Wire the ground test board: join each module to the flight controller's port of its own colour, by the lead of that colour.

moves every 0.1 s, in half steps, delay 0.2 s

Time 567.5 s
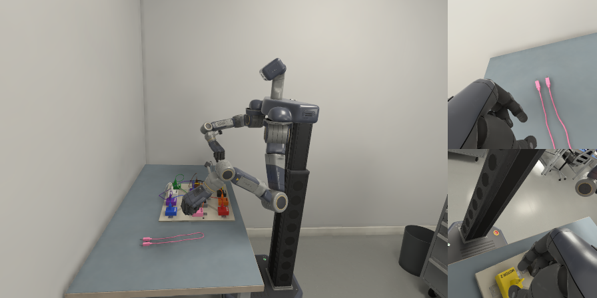C516 R498631626504600504569500427011t515529624i515566625m506543574r490540566l478539560e533573690 L472636473487596525589500546011t515471624i516435625m506456574r490460566l479461560e563629493

R472502533500558498500 L448520511505436507500
R472502533500558498500 L448522511505438507500e456490476
R473502531500558498500 L450524512504438509500e444486473
R473502531500560498500e541500501 L450526512502436511500e433482479
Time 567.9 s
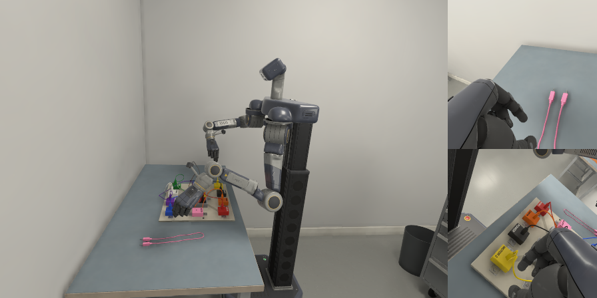C516 R492631633508600502529500404011t515529624i515566625m506543574r490540566l478539560e545573692 L460640475472594520558500582011t515471624i516435625m506456574r490460566l479461560e557629494

R472502533501560496500e539498500 L448530511502436511500
R474502533501558496500e539502498 L448538513502436511500
R475502531498558498500e533500497 L449544515500440510500
R473502531498558500500 L461548512498454508500
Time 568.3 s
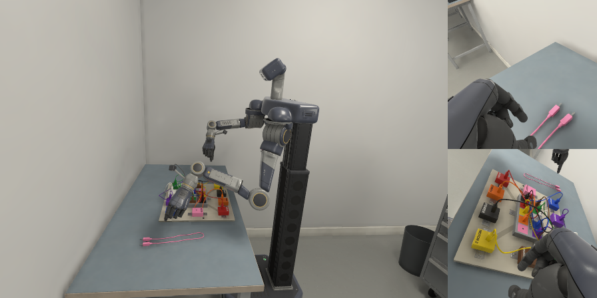C516 R485632640510599498483500401011t515529624i515566625m506543574r490540566l478539560e554574692 L447646478460592505514500599011t515471624i516435625m506456574r490460566l479461560e543625490

R475502531500556498500 L476550507501468506500
R482500525498548498500 L491532502501482504500
R488500518500536500500 L500510500
R494500507500520502500e506494499
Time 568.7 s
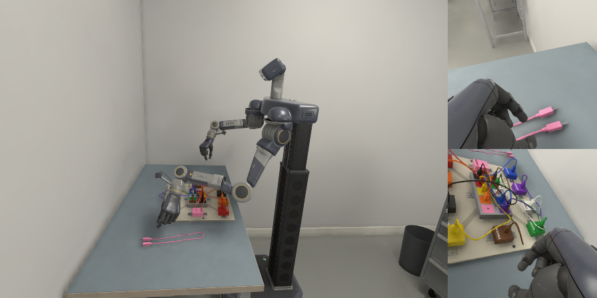C516 R478633648511599492437500422011t515529624i515566625m506543574r490540566l478539560e561574691 L436658480455589487472500596011t515471624i516435625m506456574r490460566l479461560e527620493

L502500498
R500498498
hold
hold
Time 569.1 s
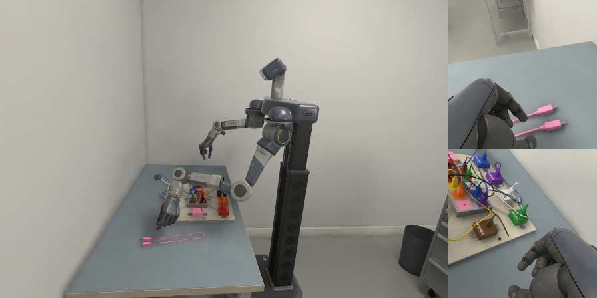C516 R476633651509599489425500434011t515529624i515566625m506543574r490540566l478539560e564573691 L436659480455588485469500595011t515471624i516435625m506456574r490460566l479461560e526619494

hold
hold
R505498497 L503500497
hold
hold
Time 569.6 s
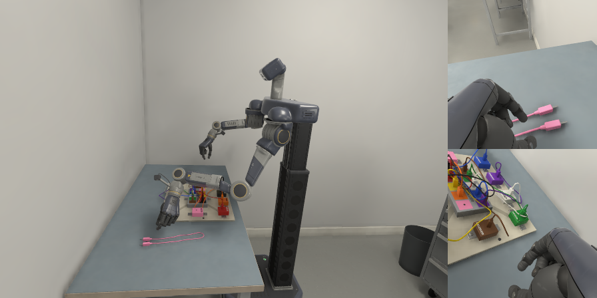C516 R476633651509599489425499434011t515529624i515566625m506543574r490540566l478539560e564573691 L436659480455588486469500595011t515471624i516435625m506456574r490460566l479461560e526620494

R502498498
hold
L495502495500502500500
L485508486500504500500
L476516480500506500500
L470524479500510500500
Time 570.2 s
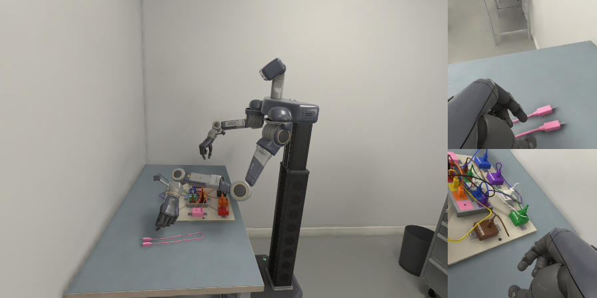C516 R476633651509599489425499434011t515529624i515566625m506543574r490540566l478539560e564573691 L435660479455588486470500596011t515471624i516435625m506456574r490460566l479461560e526619494

L472530479500510500500
L479534483500510500500
L488532489500510500500
L495526493500508502500
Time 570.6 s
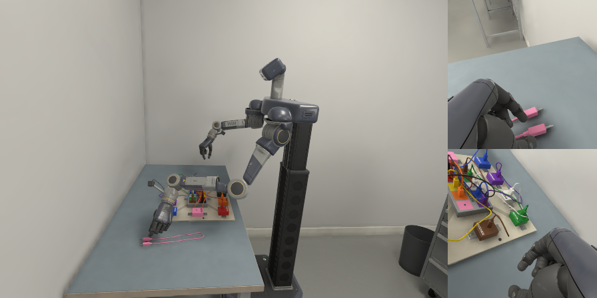C516 R476633650509599489425500434011t515529624i515566625m506543574r490540566l478539560e564573691 L428666475455588489477500597011t515471624i516435625m506456574r490460566l479461560e522617493

L501516496
hold
L502502498
hold
